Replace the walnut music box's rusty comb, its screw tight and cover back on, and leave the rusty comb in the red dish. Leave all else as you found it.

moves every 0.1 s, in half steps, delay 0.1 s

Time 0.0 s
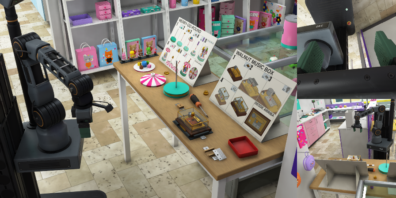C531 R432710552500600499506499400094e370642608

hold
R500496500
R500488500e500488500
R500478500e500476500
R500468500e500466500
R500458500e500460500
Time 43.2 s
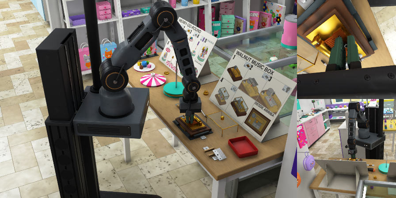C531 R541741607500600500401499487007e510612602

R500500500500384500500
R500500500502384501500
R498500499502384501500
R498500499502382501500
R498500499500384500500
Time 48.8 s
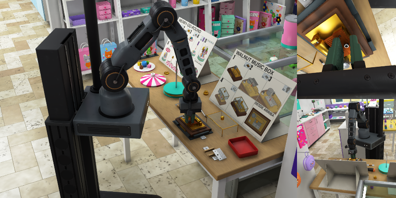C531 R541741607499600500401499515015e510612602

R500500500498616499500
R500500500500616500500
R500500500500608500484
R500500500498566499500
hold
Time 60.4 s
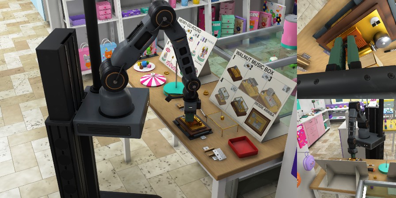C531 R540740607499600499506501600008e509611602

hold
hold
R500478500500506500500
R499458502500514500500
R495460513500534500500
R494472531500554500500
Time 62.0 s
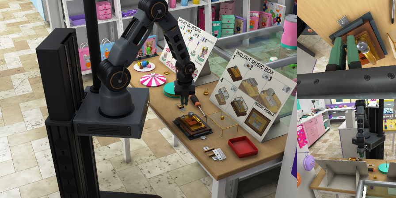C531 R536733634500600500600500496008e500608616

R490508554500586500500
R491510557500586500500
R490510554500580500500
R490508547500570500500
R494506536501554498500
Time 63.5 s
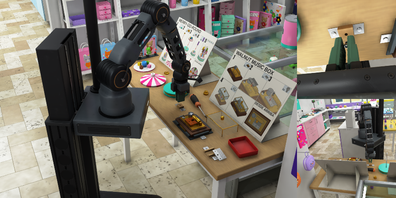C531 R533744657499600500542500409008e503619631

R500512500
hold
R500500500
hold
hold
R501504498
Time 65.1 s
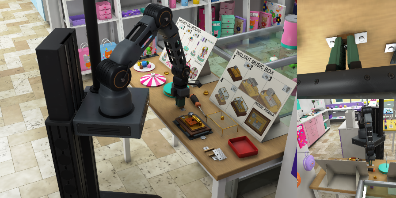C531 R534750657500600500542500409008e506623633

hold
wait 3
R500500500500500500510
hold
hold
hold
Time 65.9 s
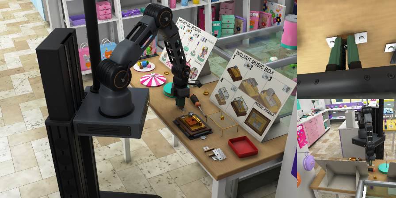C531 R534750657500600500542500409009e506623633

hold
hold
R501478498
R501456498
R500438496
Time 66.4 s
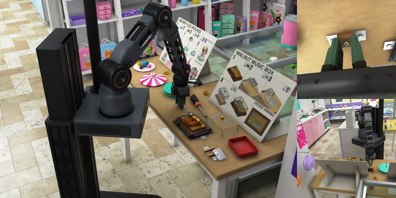C531 R534747657500600500542500409018e505622633

R502430485500500500540
R505442457500500500540
R509462427500500500540
R511482406500500500540
R514494393500500500540
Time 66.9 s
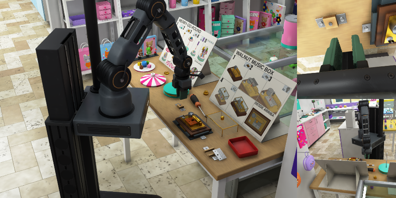C531 R535732642501600500542500409030e499608619

R514500389499500502535
R514502389
R513508395
R513512407
R510516432
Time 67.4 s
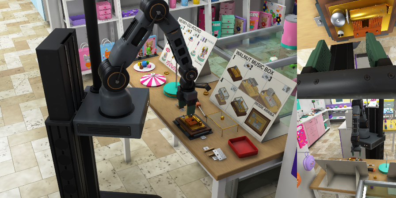C531 R539733613500600500542500409065e503607604

R505520457
R502526480
R502530492
R502530497
R501528498
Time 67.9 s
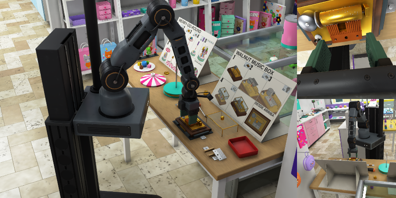C531 R539740607500600500542500409065e508610601

R500518500
hold
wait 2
R500500500500500500460
R500500500501500498460
R500500500501500498460
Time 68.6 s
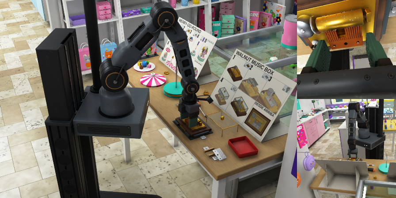C531 R539743607500600500542500409065e511613602

hold
R500498500500500500460
R500498500500500500460
R500500500500500500490
R500500500500500500490
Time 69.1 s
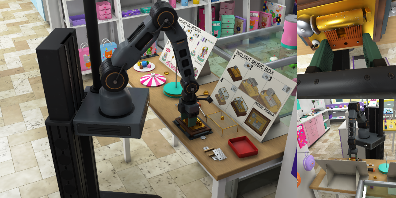C531 R539743607500600500542500409055e510612602

R500500500500500500490
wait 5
R500490500
R500480500
R500468500
R502460497
R515460485499502502500
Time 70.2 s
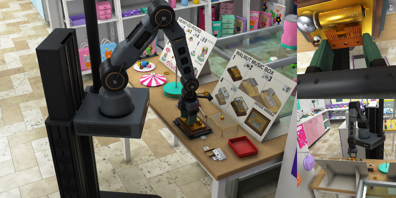C531 R539737607501600500542500409055e505608601

R532468467499504502500
R558482445500506500500
R575496427500508500500
R583504420500508500500
R584504419500508500500
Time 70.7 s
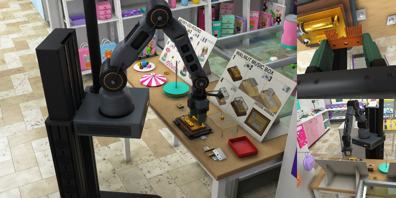C531 R551732595500600500538500408055e507609594

R584502419498508499500
R583502420498508499500
R578504425498506499500
R569504433501506498500
R551502450501506498500
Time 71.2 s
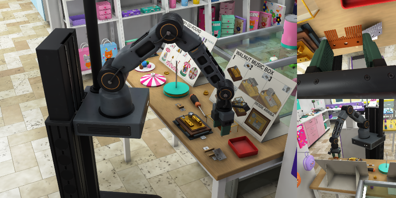C531 R575733571499600500531500405055e519621581

R535502467
R518500485
hold
hold
hold
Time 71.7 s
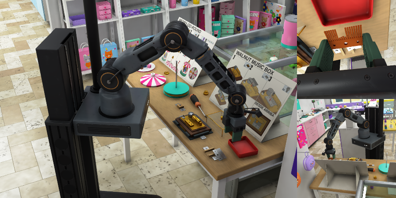C531 R581733564500600500529500404055e520625578

R516510504
R534522510
R544532511
R546540512
R532548509498500499500
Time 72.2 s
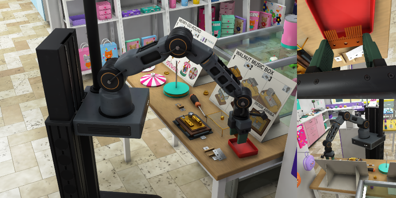C531 R589738566500600500529500404055e525631579

R516552504
R506548501
R502540501
R500526500
R498518499
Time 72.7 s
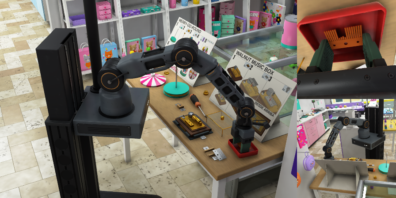C531 R592751567500600499529499404055e530642579

hold
R500502500
hold
hold
R500500500500500500510
R500500500500500500505
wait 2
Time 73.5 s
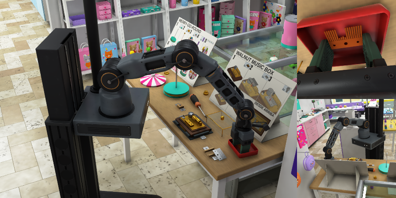C531 R592752567500600499529499404055e531644579

hold
hold
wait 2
R500480500
R498458499
R497440498
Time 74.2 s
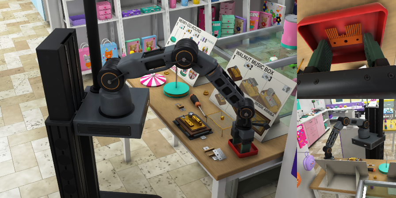C531 R592748567500600499529499404060e530641579

R490436494502500501504
R468448484505496503500
R445468472511490504500
R426486461515486506500
R413496454517484507500
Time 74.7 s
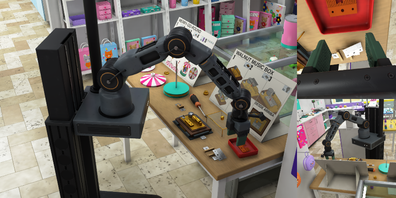C531 R583736563498600505534506406064e524630577

R415500455514486508500
R427500462512488507500
R447502473509490505500
R463502480507494504500
R481500489
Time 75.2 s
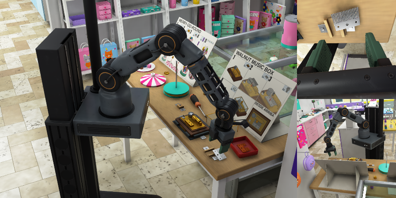C531 R563736553492598516544518412064e516623568

hold
hold
hold
R505516503502500501497
R511530509502500501497
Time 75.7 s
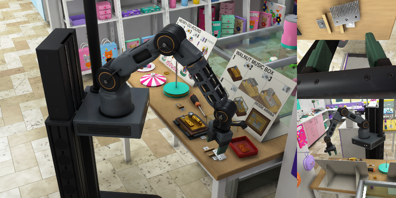C531 R562737552491598517544519412064e515623567

R513538510502500501500
R510538510502500501500
R507534508
R502526505
R498520503
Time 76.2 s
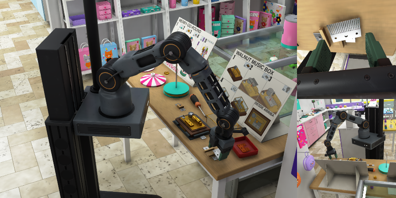C531 R565747554490598519544521413064e521631566

R498518503
R499512502
hold
hold
R500500500
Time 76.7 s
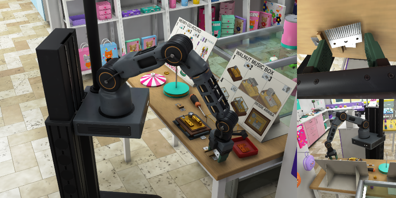C531 R564750555490598519544521413061e522633566

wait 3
R500502500
R499506502
R499506502
R499506502
R500506500
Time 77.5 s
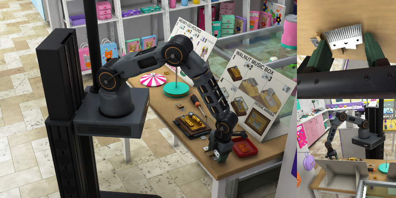C531 R564751555490598519544521413061e522634566

R500504500
R500500500
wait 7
R500502500502500501460
R500502500502500501460
R500502500500500500460
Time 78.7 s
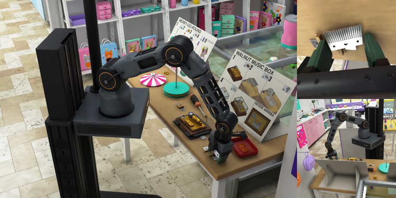C531 R564751555490598519544522413060e522634566

hold
R499502502499500502460
R499502502499500502490
R499502502500500500490
R500502500500500500490
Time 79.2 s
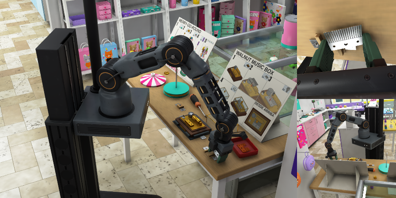C531 R564751555490598519544521413055e523634566

hold
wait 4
R501486498
R501468498
R500446500
R497434505
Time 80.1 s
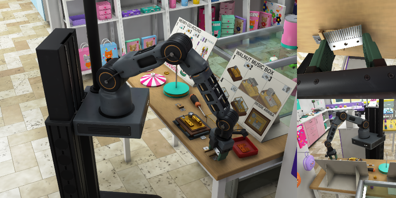C531 R564747555490598519544521413055e521632566

R491436520498500499500
R481450538497500498500
R465470567491502495500
R453490593486502492500
R446498605483500493500
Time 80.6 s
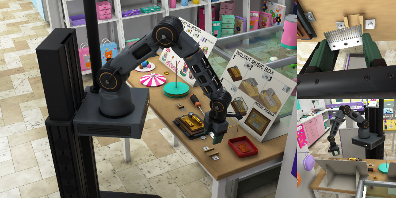C531 R559734567493599513543515411055e514618574

R446500605485502494500
R446500605486502492500
R444500604486502492500
R450500594488502493500
R460502581488500493500
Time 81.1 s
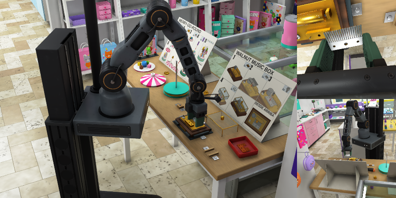C531 R544734596501600498542498409055e506608593

R474510552493500496500
R487522527497500498500
R495530509
R501530503
R500518500
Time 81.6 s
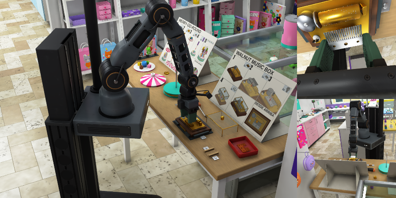C531 R539740607503600493542492410055e508610604

hold
hold
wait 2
R500502500499500502500
R500504500499500506500
R500504500
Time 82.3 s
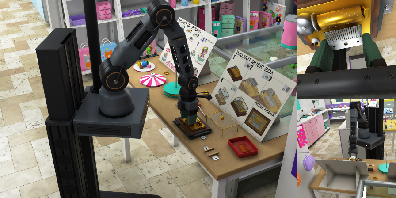C531 R539740607503600493543492410055e508611604

R500506500
R500506500
R500506500
R500508500
R500508500
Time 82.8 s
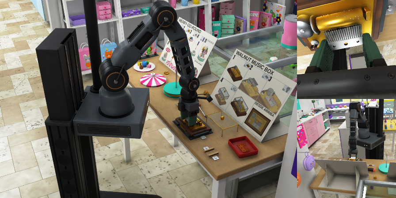C531 R539742607501600493543493410055e510612604

R501508498
R500508500
R500500500
hold
hold
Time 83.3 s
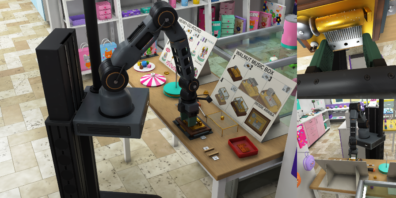C531 R539743607501600493543493410055e511613604

hold
hold
hold
R500500500500500500510
R500500500500500500509
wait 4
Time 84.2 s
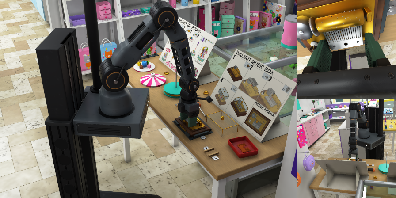C531 R539743607501600493543493410064e511613604

hold
hold
R500476500
R501452503500500500460
R496444520500500500460
R493450546502500501460
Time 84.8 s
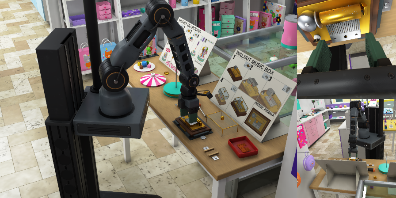C531 R539736607501600493543493410063e507609604

R491474582504500500463
R487498610504502500500
R485510622505502503500
R486514620506500501500
R486530611506500501500
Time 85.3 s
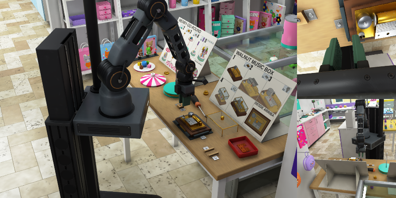C531 R536732634500600496542496409021e500607614

R488546601506500501500
R489548581
R492542555
R496536532
R499534513
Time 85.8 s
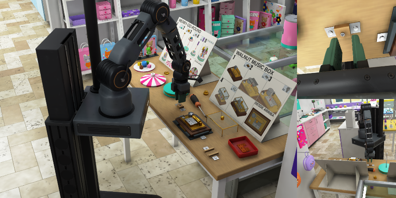C531 R534743656500600499542499409021e503617630

R500532504503500499500
R500530500
R500518500
hold
hold
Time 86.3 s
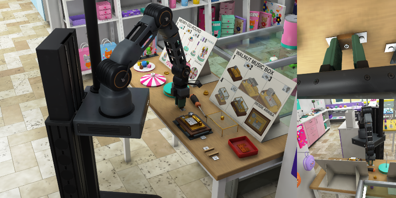C531 R534750657500600500542500409021e506623633

R500500500500500500478
hold
hold
hold
hold
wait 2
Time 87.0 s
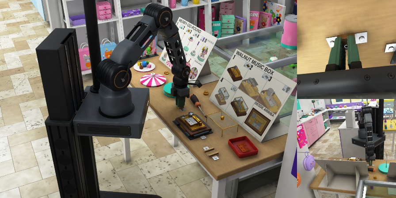C531 R534750657500600500542500409008e506623633

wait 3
R500484500
R500468500500498500500
R499452497500492500500
R499442497500482500500
R501440489499468502500
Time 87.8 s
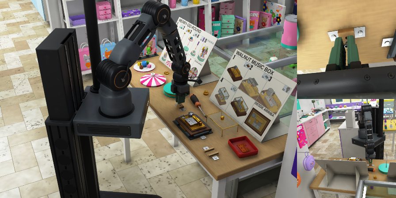C531 R534744657500600500544500410008e503618631

R504450477499454502500
R506472460500438500500
R510490446500422500500
R511498440500416500500
R510500437500412500500
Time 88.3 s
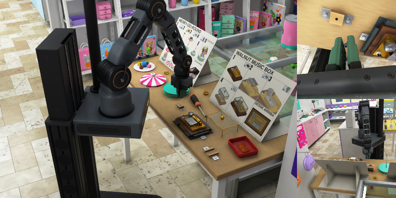C531 R535733648500600500582500443008e499610622

R507500438500412500500
R509500439500414500500
R509500439500414500500
R510500441500414500500
R510500441500412500500
